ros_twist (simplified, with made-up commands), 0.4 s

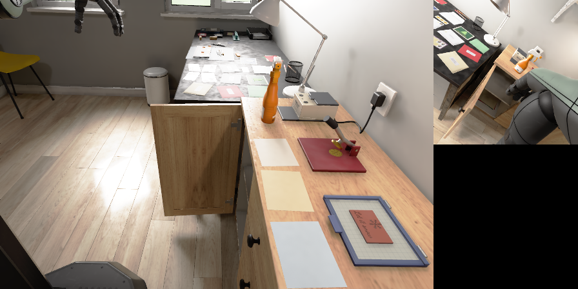R 90 589 1074, 0 0 -100, 100 0 0, 115, tips 19 -13 148, 27 125 149, 5 126 150, -16 126 145. Camera 476 -319 1251, 2 82 -57, 100 0 3

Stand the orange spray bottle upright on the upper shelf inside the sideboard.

twist: {linear: {x: 0.001, y: 0.000, z: -0.060}, angular: {x: 0.00, y: 0.00, z: 0.00}}
gripper: {position: 0.115}
thumb: {thumb_x: 0.000, thumb_y: 0.000, thumb_z: 0.000}
index: {index_x: 0.000, index_y: 0.000, index_z: 0.000}
middle: {middle_x: 0.000, middle_y: 0.000, middle_z: 0.000}
ring: {ring_x: 0.000, ring_y: 0.000, ring_z: 0.000}
